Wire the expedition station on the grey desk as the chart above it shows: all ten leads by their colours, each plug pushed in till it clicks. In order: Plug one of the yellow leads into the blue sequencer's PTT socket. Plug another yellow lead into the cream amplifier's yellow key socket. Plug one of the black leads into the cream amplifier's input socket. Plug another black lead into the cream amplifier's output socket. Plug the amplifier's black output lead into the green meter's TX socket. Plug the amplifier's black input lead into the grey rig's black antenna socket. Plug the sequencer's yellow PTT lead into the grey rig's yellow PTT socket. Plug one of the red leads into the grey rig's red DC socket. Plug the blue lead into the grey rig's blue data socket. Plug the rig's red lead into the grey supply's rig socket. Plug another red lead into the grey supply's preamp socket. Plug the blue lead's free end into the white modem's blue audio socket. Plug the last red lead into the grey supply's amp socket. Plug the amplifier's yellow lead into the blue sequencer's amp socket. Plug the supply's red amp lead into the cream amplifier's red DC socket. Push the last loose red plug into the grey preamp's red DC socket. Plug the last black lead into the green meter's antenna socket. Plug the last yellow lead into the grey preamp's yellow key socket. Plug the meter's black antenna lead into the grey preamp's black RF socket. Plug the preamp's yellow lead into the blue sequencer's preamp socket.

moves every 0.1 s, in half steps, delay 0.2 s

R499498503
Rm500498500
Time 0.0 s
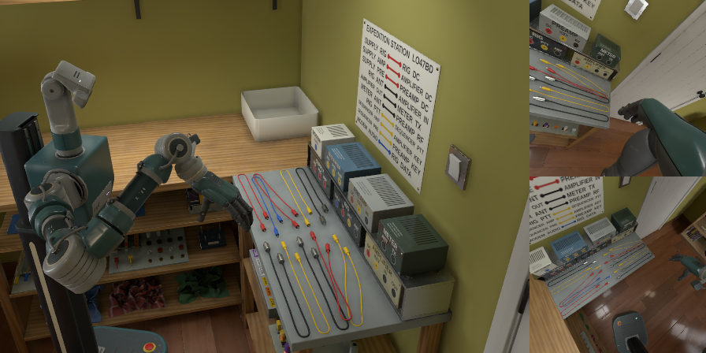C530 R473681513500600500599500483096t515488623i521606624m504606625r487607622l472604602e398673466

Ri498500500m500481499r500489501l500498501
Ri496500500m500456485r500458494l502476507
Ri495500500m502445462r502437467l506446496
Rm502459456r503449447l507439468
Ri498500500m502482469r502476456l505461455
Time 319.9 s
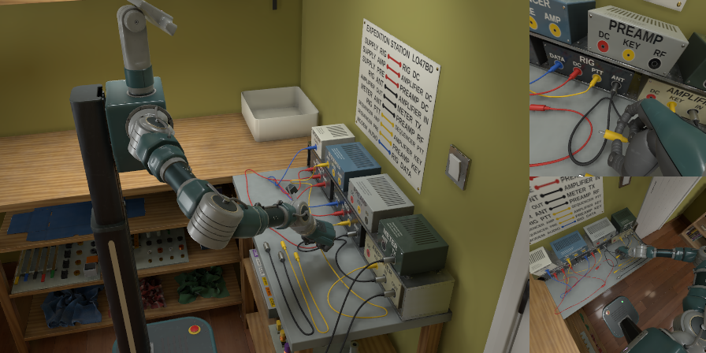C530 R536739566489592537599506513000t517535606i523556608m507544564r490541557l478540552e471660485

R478466573505562515500t504520487i502481487r500502499e553524544
R481470574505562515500t505522485i504480485l500501500e565524561
R483474575505562515500i505480486e568530574
R491478577505560515500e570532587
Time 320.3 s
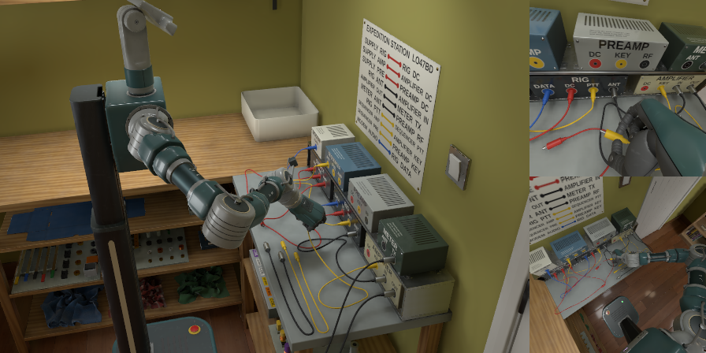C530 R531730581499590544593517468000t517536606i519556608m507545563r490542556l478541551e477664491

R496484579506560517500e567532599
R500488579506560517500e559532607
R502490578505558515500e551526609
R505490575504556514500
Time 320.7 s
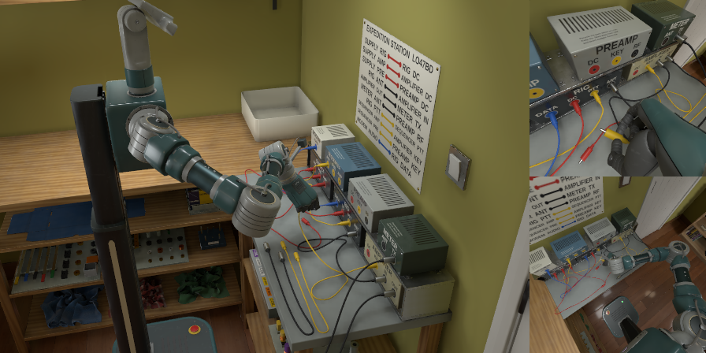C530 R531726598509588546567529432000t518536606i519556608m507545562r490543556l478542551e492671510

R511490568503548512500
R515496559502538510500
R520500544502526505500
R521500532502518504500
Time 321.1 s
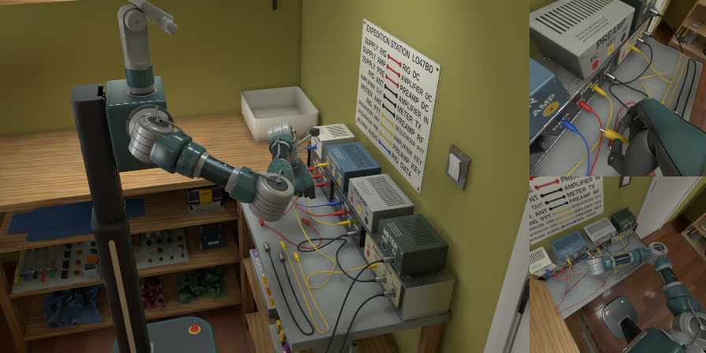C530 R533724613518588544533536413000t518536606i519557608m507545562r490543556l478542551e501677533

R516500521501510502500t502520487i504481487
R508500514500504500500t502516491i503485491m500501499r500501499l500500499
R502500505t501512494i502489494
R499498503t502510495i502490495
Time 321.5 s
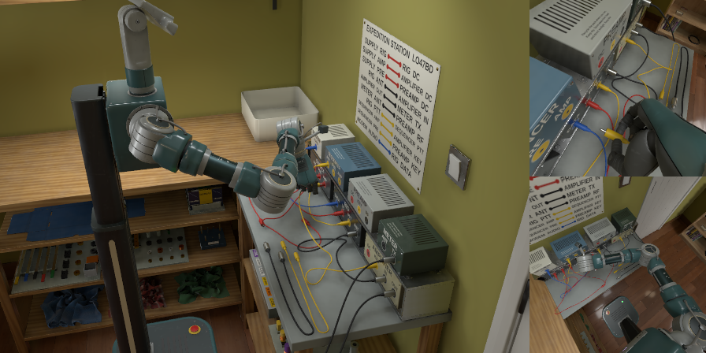C530 R538724619521588542521538410000t518536606i519557608m507545562r490543556l478542551e503678543

hold
Ri502490494m500500501
hold
hold
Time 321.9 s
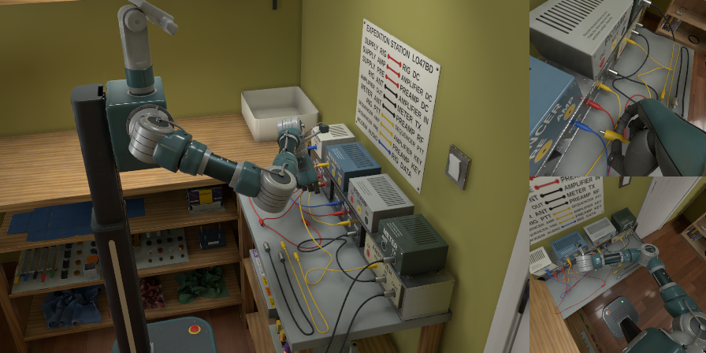C530 R538724619521588542521538410001t518535606i520557609m506546562r490544555l478542550e503678544

R498500501
R500500500500502500500
hold
hold
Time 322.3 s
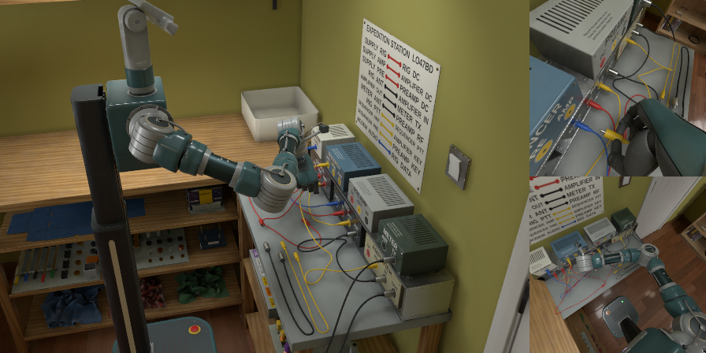C530 R538724619521588542521538410001t518535606i518557608m506546562r490544555l478542550e503678544

hold
R509498505
R520496506
R535494509e508484512
R542494510500502500500
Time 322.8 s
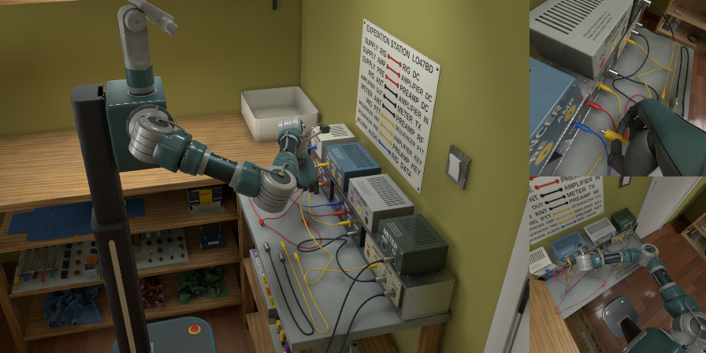C530 R540724619521588542520538410001t518535606i518557608m506546562r490544555l478542550e504678544

R536494508
R525494506
R512496503500500500500
hold
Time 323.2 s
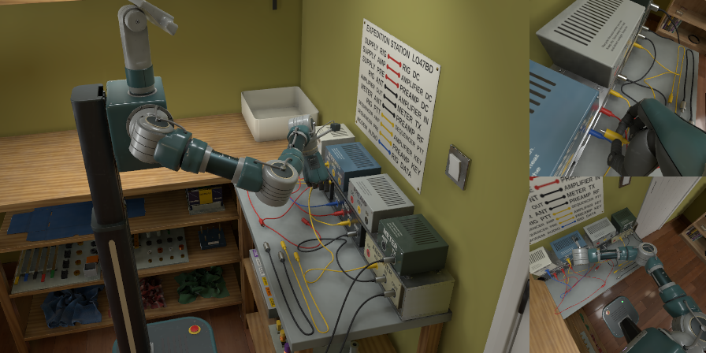C530 R548723621522588542519538410001t518535606i518557608m506546562r490544555l478542550e505675548

hold
hold
R501500502500502500500
R505500502
